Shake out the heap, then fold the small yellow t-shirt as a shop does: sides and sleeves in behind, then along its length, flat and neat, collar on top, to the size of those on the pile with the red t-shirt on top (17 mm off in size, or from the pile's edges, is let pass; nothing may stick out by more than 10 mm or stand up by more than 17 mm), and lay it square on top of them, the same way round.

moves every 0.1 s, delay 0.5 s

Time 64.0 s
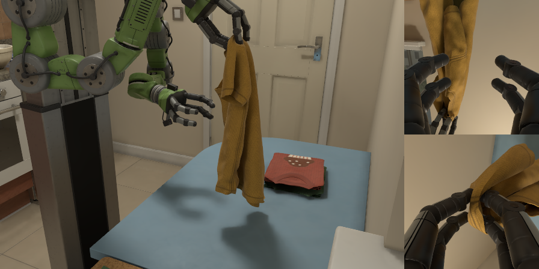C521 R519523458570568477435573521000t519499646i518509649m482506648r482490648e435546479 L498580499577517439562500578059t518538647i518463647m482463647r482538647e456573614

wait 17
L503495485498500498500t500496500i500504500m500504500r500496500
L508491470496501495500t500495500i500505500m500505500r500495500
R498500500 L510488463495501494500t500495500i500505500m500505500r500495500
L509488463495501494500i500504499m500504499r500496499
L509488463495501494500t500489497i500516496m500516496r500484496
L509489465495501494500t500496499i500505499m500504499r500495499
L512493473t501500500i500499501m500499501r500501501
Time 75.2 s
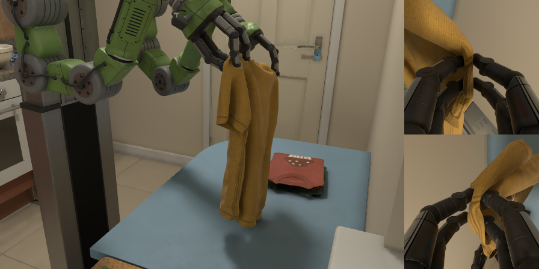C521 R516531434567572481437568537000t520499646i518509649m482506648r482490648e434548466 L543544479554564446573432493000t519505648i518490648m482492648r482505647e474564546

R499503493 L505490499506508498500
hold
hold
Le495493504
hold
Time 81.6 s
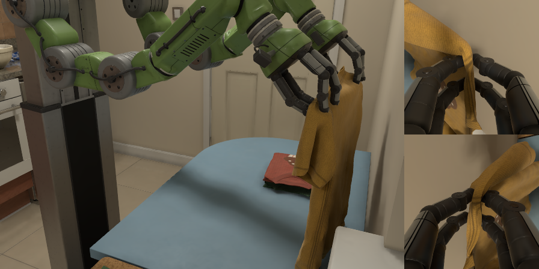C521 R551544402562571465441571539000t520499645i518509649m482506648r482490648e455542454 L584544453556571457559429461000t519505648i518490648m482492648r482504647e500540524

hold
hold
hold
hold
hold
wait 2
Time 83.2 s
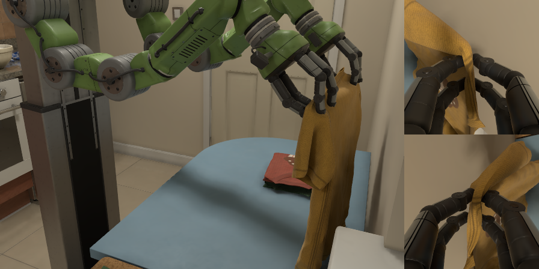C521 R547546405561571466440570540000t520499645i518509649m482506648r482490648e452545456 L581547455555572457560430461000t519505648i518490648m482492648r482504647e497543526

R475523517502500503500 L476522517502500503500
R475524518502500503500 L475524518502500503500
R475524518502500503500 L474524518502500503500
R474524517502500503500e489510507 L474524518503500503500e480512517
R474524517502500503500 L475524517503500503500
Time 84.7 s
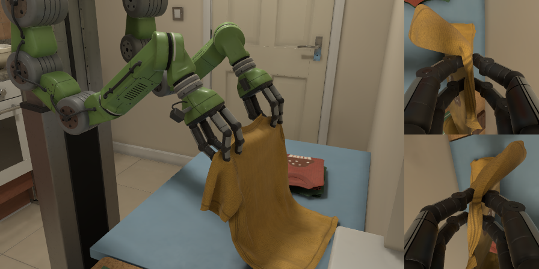C521 R510581429552581472432559545000t520499645i518509649m482506648r482490648e418571475 L543581480546581463568441456000t519505648i518490648m482492648r482504647e467568551

hold
hold
hold
hold
hold
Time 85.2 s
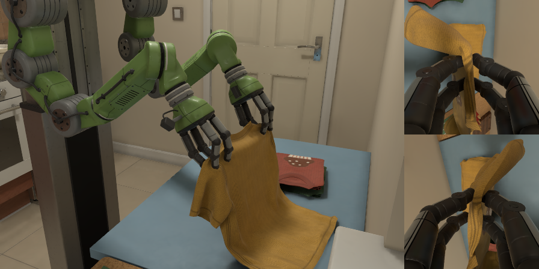C521 R507585431551582473432558545000t520499645i518509649m482506648r482490648e415573476 L540585482545582464569443455000t519505648i518490648m482492648r482504647e464569554

hold
hold
hold
hold
hold
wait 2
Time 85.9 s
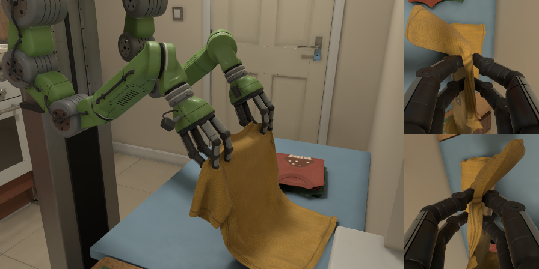C521 R507584431551582473432558545000t520499645i518509649m482506648r482490648e415573476 L540585482545582464569443455000t519505648i518490648m482492648r482504647e464569554

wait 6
R492509505500500501500 L492509506500500501500
R484519511501500501500 L485520511
R480524514501500501500 L481525514501500501500
R480524513501500502500 L480523514501500501500
R481525512501500502500 L481524513501500502500
R482525512501500502500 L482525512
R482525512 L482525513501500501500
R481525513501500501500 L481525514502500502500
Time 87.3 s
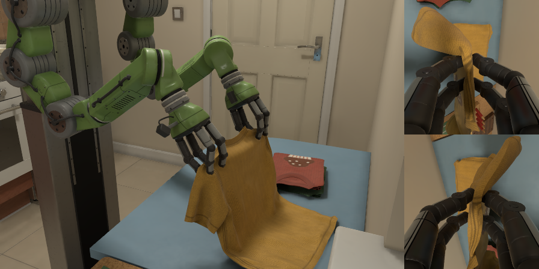C521 R503590434550582473431557546000t520499645i518509649m482506648r482490648e411574478 L536590485544582464569444455000t519505648i518490648m482492648r482504647e461571557

R480522513501500501500 L481522513
R480520513501500501500 L481521513501500501500
R481520513501500501500 L481520513
R481521513501500501500 L482520513501500501500
R481520512501500502500 L482520513
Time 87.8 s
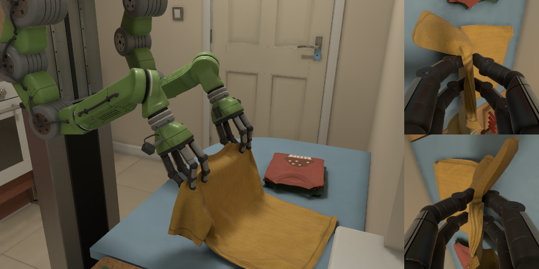C521 R492604441548584475430554546000t520499645i518509649m482506648r482490648e395578485 L525605492542585466571447454000t519505648i518490648m482492648r482504647e451575568

R481520512 L481521513501500501500
R482520512 L481520513
R482520513501500501500 L482520513500500501500
R482518512 L483518512
R484516510 L485516511
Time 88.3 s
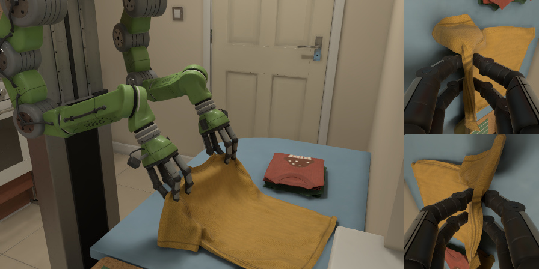C521 R482616448546586476428551547000t520499645i518509649m482506648r482490648e383579490 L515616498540586468572449453000t519505648i518490648m482492648r482504647e443576578

R485515510 L485515511
R485515510 L485514510
R485515510 L485514510
R486514510 L486515510
R488512508 L489513509
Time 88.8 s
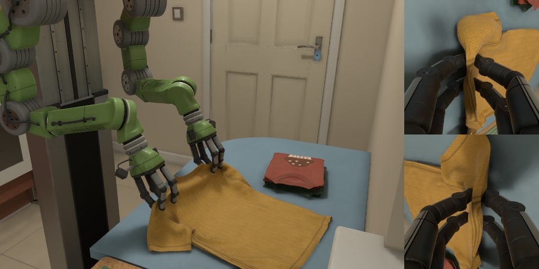C521 R473625454545586477428550548000t520499645i518509649m482506648r482490648e372577493 L506626504539586468572450453000t519505648i518490648m482492648r482504647e437575587

R491509505 L491510506
R492509505 L493508505
R493508505 L493508505
hold
R498501500
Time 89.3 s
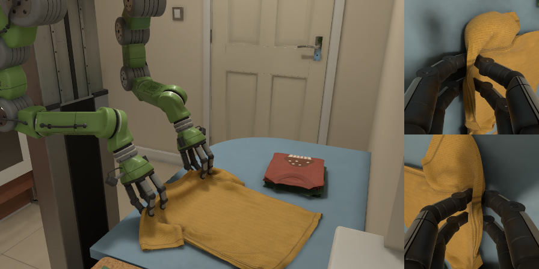C521 R466632458545586477428550548000t520499645i518509649m482506648r482490648e365575494 L499633509539586468572450453000t519505648i518490648m482492648r482504647e435574594

L500500501
hold
R500500500
hold
hold
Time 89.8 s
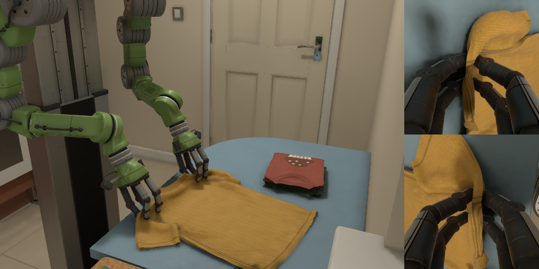C521 R463636460545586477428550548000t520499645i518509649m482506648r482490648e361574494 L496636511539586468572450453000t519505648i518490648m482492648r482504647e435573598

Rt498523485i500459471m500461472r500539473 Lt499472483i500540473m500538474r500464475
Rt499509493i500474484m500477485r500524485 Lt499486491i500525485m500523486r500480487
Rt499489500i500500495m500502496r500500496 Lt499506497i500501495m500499496r500505497
Rt499480501i500513497m500515498r500488498 Lt499516499i500488498m500487499r500518500
Rt499479502i500515498m500518499r500486499 Lt499517500i500485499m500485499r500519500
Rt499485501i500515500r500486501 Lt500514501m500485501r500517501
R500500500t500496501i500506501m500507501r500494501 Lt500504500i500494501m500494500r500507500
Rt500501500m500501501r500499501 Lr500501500
Rr500501500 Lm500501500
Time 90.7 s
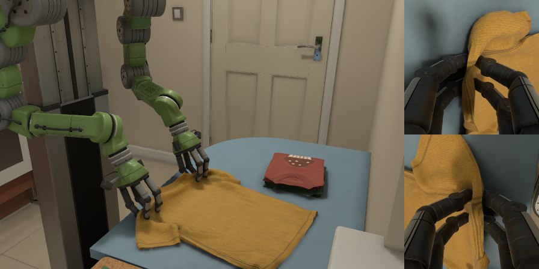C521 R463636460545586477428550548000t519493645i518509647m482507646r482490646e361574494 L496636511539586468572450453001t519508646i518491646m482491646r482506645e434573598

Lt500499500
Li500498501
hold
hold
Li500497501
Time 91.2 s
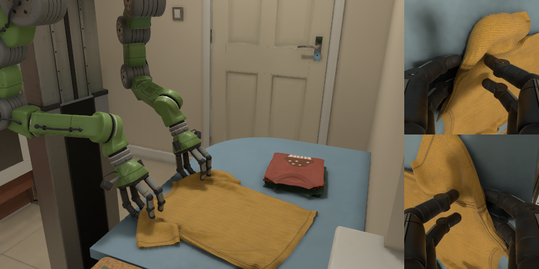C521 R463636460544587477428550548028t519478647i518522646m482522647r482478646e361574494 L496636511539586468572450453027t518522646i518479646m482478646r482522646e434573598

R498500501 L498500501501501501500
R493498504502500503500 L494498505502500503500
R489497506503500505500 L491497508503500505500
R487496507503500505500 L489496509503500505500e498501503
R486496507504500505500 L488496510504500505500i500501499e498502504
R486496507504500505500 L488496511504500505500e498501503
R488491505504500506500 L491491510504500506500e496500499
R490480501505500508500e509503505 L496480510505500508500e495502490
R491470497507500510500e518506507 L500470509507500510500e496504481
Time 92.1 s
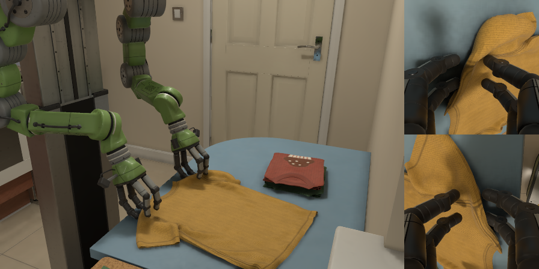C521 R458635462540589480425545549028t519478647i518522647m482522647r482478646e359573494 L492635514534589471575456451030t518522646i518477647m482478646r482522646e434572599

R492466495507500510500e515505504 L501466509507500510500e500503476
R495467494506502509500t500496500i500504500m500504500r500495500 L504467506506497509500t500505500i500495500m500495500r500505500
R502473491505509505500t500490500i500510500m500510500r500490500 L509473501503491506500t500511500i500489500m500490500r500511500
R508477488504515502500t500485500i500515500m500515500r500485500 L514477498501485504500t500515500i500485500m500485500r500515500
R510479487503518501500 L516479496500482503500
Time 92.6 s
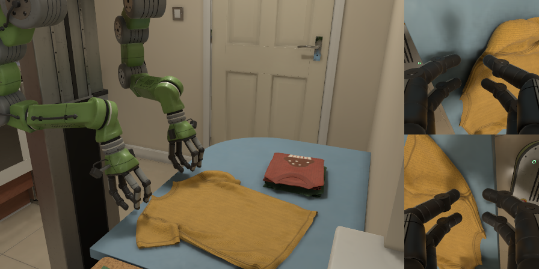C521 R452629464530594486421533552028t519478647i518522647m482522647r482478646e359573496 L488629519524594478579468448028t518522646i518478646m482478646r482522646e432573599

R510479487503518501500r500492500 L516479495499482503500
R509479487503518500500 L515479495499482503500
R509479487503518500500 L515479496499483503500
R509479488503518500500i500501500 L515479496499483502500
R510479488503517500500 L515480496499482502500
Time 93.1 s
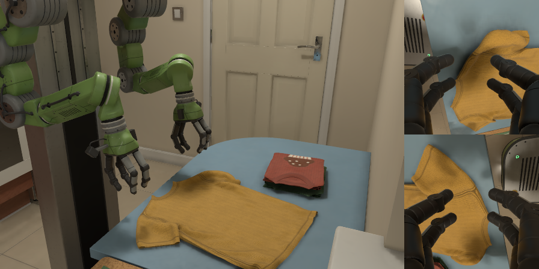C521 R453613460519598492430520568054t519465647i518534647m482535647r482466646e374574495 L493613521515598486591481463055t518536646i518465646m482465647r482535646e435574586

R510479487502517500500 L515480496500482503500
R509480487502517500500 L515479496500483503500
R509480488503518500500 L515479496499483502500
R509479488503518500500 L515479496499482502500
R509478488502517500500 L514479496499482503500
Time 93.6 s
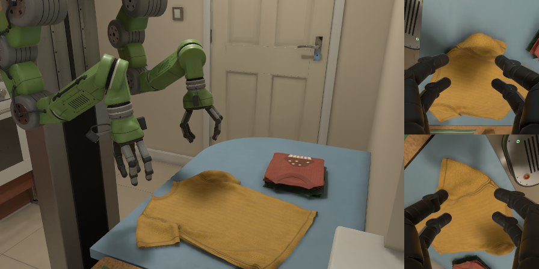C521 R458602453517598492456515588059t519462647i518537647m482537647r482462646e386573491 L501602519514598488599485494059t518538646i518463646m482462646r482537646e443573576

R509479488502517500500 L514479496499483503500
R509479488503518500500 L514479497499483502500
R507482490502515500500 L513482497499485501500
R503490494501508500500 L507490499
R500497499 L501496500500498500500
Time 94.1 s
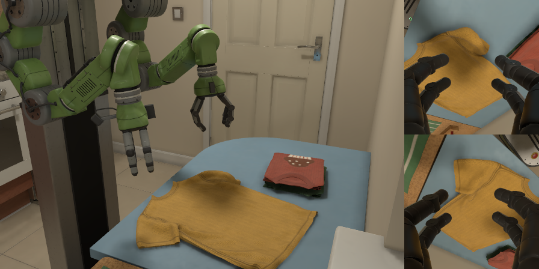C521 R462592447514599492483510598059t519462647i518538647m482537647r482462646e394569486 L508592517513599491597490523059t518538646i518463646m482462646r482537646e449568569

hold
hold
hold
hold
R500500501 L500500501
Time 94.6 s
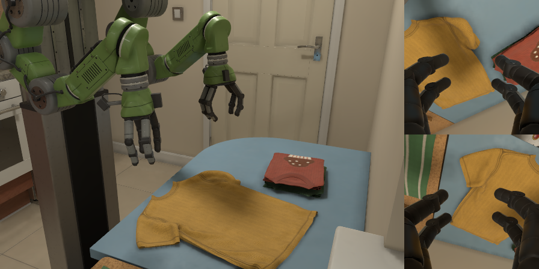C521 R466584442511599493507507600059t519462647i518538647m482537647r482462646e401560482 L514585515511599492589493545059t518538646i518463646m482462646r482537646e456560564

L501500501
hold
L499500500
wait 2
B506500500
B519500500
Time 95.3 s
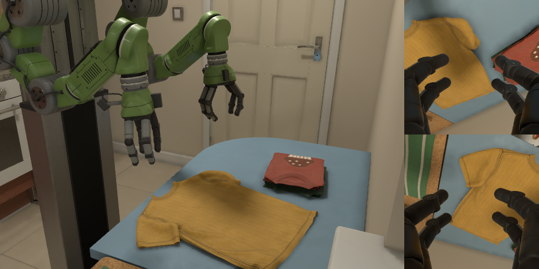C521 R466584442512599492506507600059t519462647i518538647m482537647r482462646e401560482 L514584515512599492589493545059t518538646i518463646m482462646r482537646e456560564

B532500500
R505502497 B538500500
B536500500
B525500500
hold
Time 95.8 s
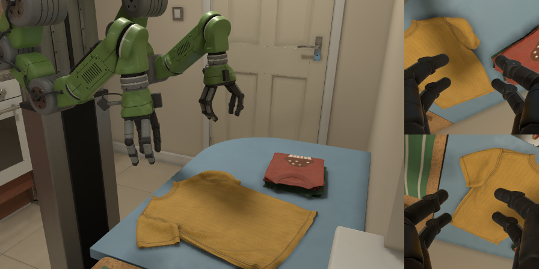C521 R466584442512599492506507600059t519462647i518538647m482537647r482462646e404560480 L515584515512599492589493545059t518538646i518463646m482462646r482537646e458560562

hold
hold
hold
hold
hold
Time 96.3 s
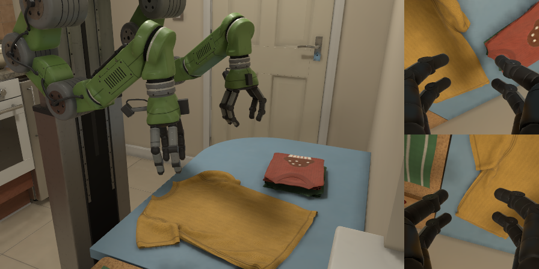C521 R482585432511599493506506600059t519462647i518538647m482537647r482462646e416560472 L531586505511599493589494545059t518538646i518463646m482462646r482537646e470560554

hold
hold
hold
hold
hold
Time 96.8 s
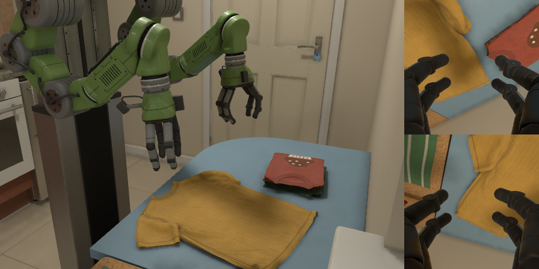C521 R479584434512599492506507600059t519462647i518538647m482537647r482462646e416560473 L527584507512599492589493545059t518538646i518463646m482462646r482537646e470560554

R500504500e501503499 L500504500e501503499
R501511499e501511500 L501511499e501511499
R501519500e500519500 L501519500e500519500
R500523500e500523500 L500523500e500523500
R499522501e500523500 L499522501e500523500
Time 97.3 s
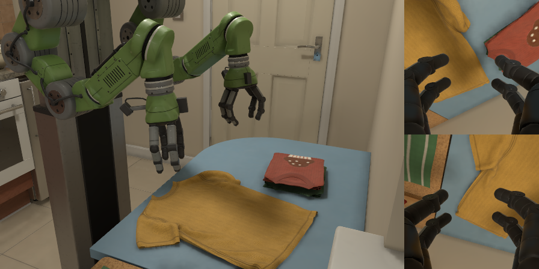C521 R480584433512599492506507600059t519462647i518538647m482537647r482462646e416560473 L528584506512599492589493545059t518538646i518463646m482462646r482537646e470560554

R498518501e500520500 L498518501e500520500
R498511501 L499511501
hold
R500500500
hold
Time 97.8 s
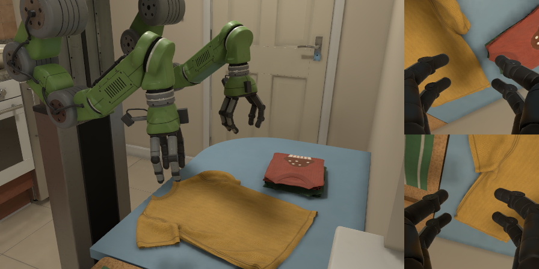C521 R481593433512599492506507600059t519462647i518538647m482537647r482462646e416569472 L529593506511599492589493545059t518538646i518463646m482462646r482537646e470570554

hold
hold
L491511506501493502500t500495500i500505500m500505500r500495500
L483522511501485504500t500489500i500511500m500511500r500489500e486510512
L479528514501482504500t500488500i500512500m500512500r500488500e483509515
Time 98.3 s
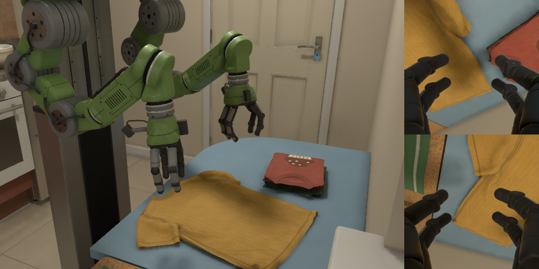C521 R481597433512599492506507600059t519462647i518538647m482537647r482462646e416573472 L529597506512599492589493545059t518538646i518463646m482462646r482537646e470573554

L479528513502482504500t500493500i500507500m500508500r500493500e483507515
L479527513502482505500t500493498i500510498m500511498r500490498e485507514
L479527513501482505500t500498500i500501500m500502500r500499500
L480527513501482505500t500496499i500505499m500505499r500495499
L482526513502484504500t500488497i500517495m500517495r500483495
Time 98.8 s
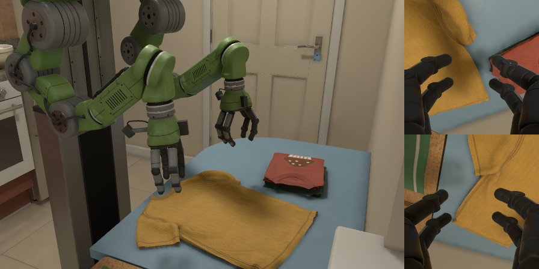C521 R481597433512599492506507600059t519462647i518538647m482537647r482462646e416573472 L523605509508600495581496559042t518529647i518471646m482470647r482529646e465576558

R499500501 L488517508501490503500t500499500i500502500m500503500r500498500
L495506503t500491498i500513497m500513496r500487497
Lt500507502i500491503m500490503r500509503
Lt500505502
hold
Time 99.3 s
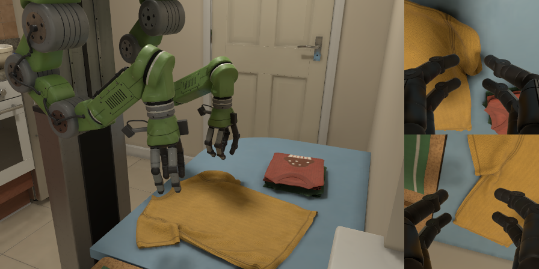C521 R481597433512599492506507600059t519462647i518538647m482537647r482462646e416573472 L513619516501600500558500582024t518520645i518480645m482481645r482520645e458582565

hold
hold
hold
hold
L501507501
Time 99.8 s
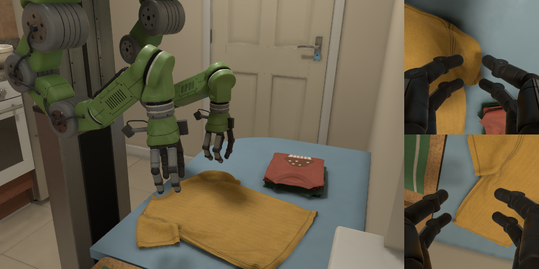C521 R480597433512599492506507600059t519462647i518538647m482537647r482462646e416573472 L511621517500600500555500583026t518522646i518480646m482480646r482520646e457583566

L501514501
L501517501
L501517501
L501518501
L501518501
L501517501
L500516501
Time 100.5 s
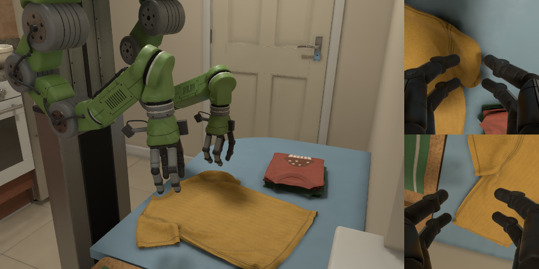C521 R480597433512599492506507600059t519462647i518538647m482537647r482462646e416573472 L512625517500600500555500583030t518523647i518477646m482477646r482523646e457585566

L500510501
hold
hold
Lt500497500i500502500m500502500r500498500
Lt500495500i500504500m500505500r500496500
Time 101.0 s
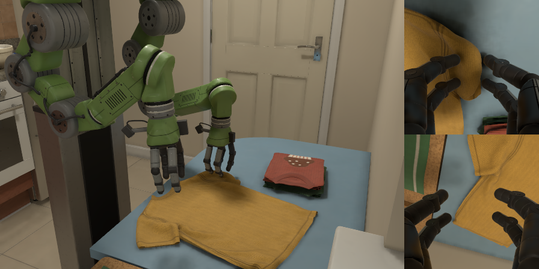C521 R480597433512599492506507600059t519462647i518538647m482537647r482462646e416573472 L513634517500600500555500583030t518523647i518477646m482477646r482523646e456590566

Lt500495500
Lt500495500i500504500m500505500r500496500
L499500500t500495500i500504500m500505500r500496500
Lt500495500m500505500r500496500
Lt500495500i500504500m500505500r500496500
Lt500495500i500504500m500505500r500496500
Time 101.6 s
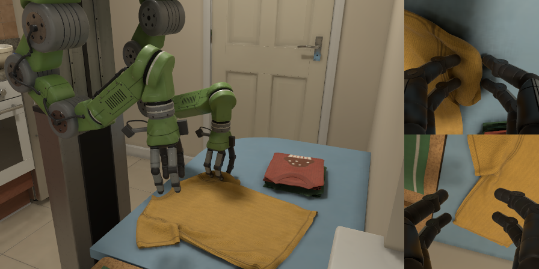C521 R480597433512599492506507600059t519462647i518538647m482537647r482462646e416573472 L513636517500600500555500583024t518519647i518479646m482479646r482521646e456590566

Lt500495500m500505500r500496500
Lt500495500i500504500m500505500r500496500
Lt500495500i500504500m500505500r500496500
Lt500495500i500504500m500505500r500496500
Lt500495500i500504500m500506500r500496500
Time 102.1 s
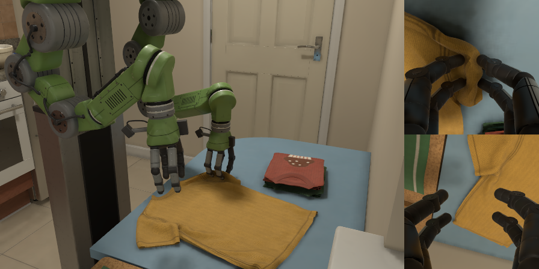C521 R480597433512599492506507600059t519462647i518538647m482537647r482462646e416573472 L512636517500600500555500583012t518512647i518484646m482486647r482515646e456590566

Lt500494500i500505500m500506500r500495500
Li500506500m500507499r500495500
Li500507499m500507498r500494499
Lt500497498i500503498m500507498r500492499
Lt500495497i500506497m500506497r500495498
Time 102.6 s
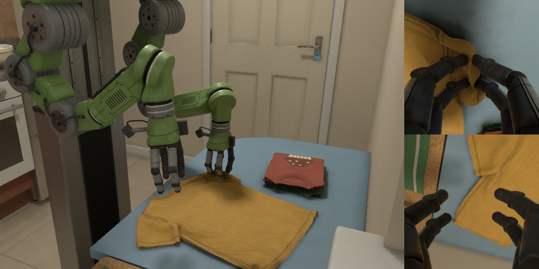C521 R480597433512599492506507600059t519462647i518538647m482537647r482462646e416573472 L513636517500600500555500583001t518505647i518488647m482492647r482510647e456590566

Lt500485492i500520490m500521489r500481490
Lt500476486i500534481m500534478r500468480
Lt500470480i500542473m500542470r500460472
Lm500541470
hold
Lr500461473
hold
L500499500
L499495500503500498500i500541473
L498491499505500497500
L498490498505500497500
L498490498505500496500
L498490498505500496500
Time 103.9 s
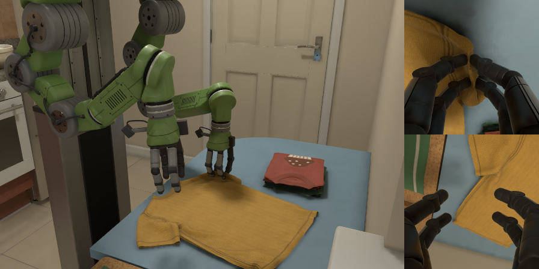C521 R480597433512599492506507600059t519462647i518538647m482537647r482462646e416573472 L512636517500600500555500583000t518503648i518488647m482493648r482509648e456590566

L497489498505500496500
L497489497507500496500
L495490496508500495500e508487497
L494489494509499494500
L494489494509500494500
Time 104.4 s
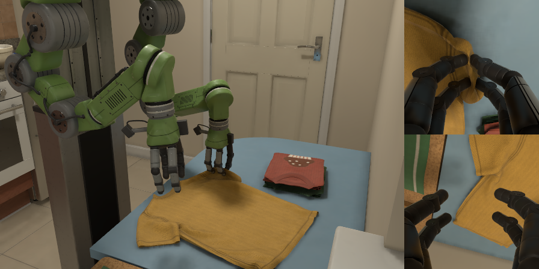C521 R480597433512599492506507600059t519462647i518538647m482537647r482462646e416573472 L512632517506600508555490583000t518503648i518488647m482493648r482509648e458588566

L495490495509500494500
L495490495508500494500
L497494497505500496500
hold
L499499501
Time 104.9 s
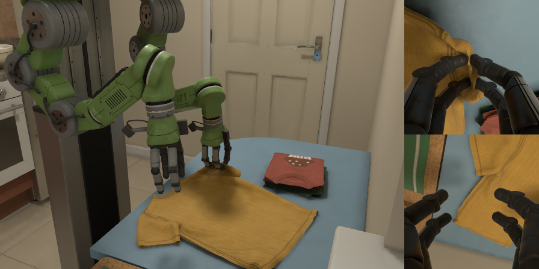C521 R480597433512599493506507600059t519462647i518538647m482537647r482462646e416573473 L510626515514597522553474581000t518503648i518488647m482493648r482509648e462582564

hold
hold
L500500500
hold
R506501502500501500500t500504500i500495500m500495500r500504500 L500500501499500501500
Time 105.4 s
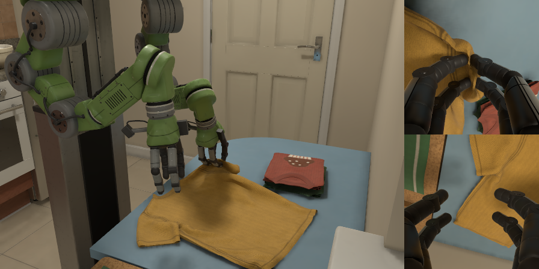C521 R480597433512599492506507600059t519462647i518538647m482537647r482462646e416572473 L509623513521593531551463578000t518503648i518488647m482493648r482509648e464578562

R522504505501505499500t500510500i500490500m500490500r500510500e514502493 L500500502495500503500e496496505
R537506509502508498500t500512500i500488500m500488500r500512500e523502490 L501500502492500506500
R543507511502509498500t500505500i500496500m500496500r500505500e525499490 L501500502490500507500
R544508511502509497500t500509498i500486497m500485497r500514497e525497492 L501501503490500507500
R543507510502510497500t500503500i500496500m500496500r500503500e526497493 L501500503490500506500e496504503
R543507511503510497500t500507498i500490497m500490497r500510498 L500500503490500506500
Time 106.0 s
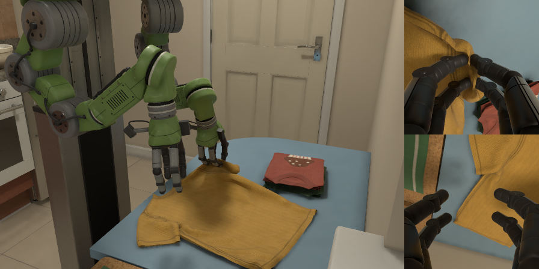C521 R482597433512599492508507599056t519464647i518536647m482536647r482464647e416573472 L509623513520593530552464578000t518503648i518488647m482493648r482509648e464578562

R543507511503509496500t500499501i500502501m500503501r500498501 L500499502490500506500
R543507510502509496500 L501500502491500507500
R543507510502510497500 L501501502491500507500
R542509513502509498500 L500501502492500505500
R539512518501507498500e527498502 L500500501495500503500
